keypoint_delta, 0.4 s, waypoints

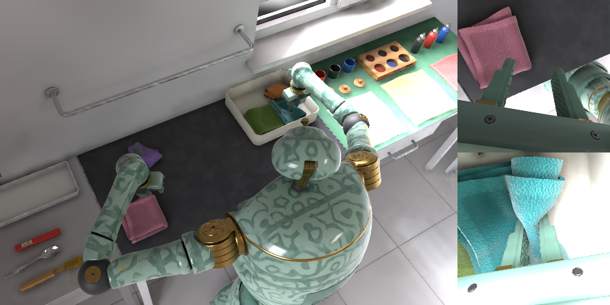R 360 1415 1191, 2 100 4, 88 -3 48, 14. L -165 1244 686, 16 95 25, 99 -15 -7, 45. Base. Camera 1451, 5 83 56, 100 -6 0

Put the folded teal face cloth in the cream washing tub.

R502501502492501495509501504 L500500500 B500500500
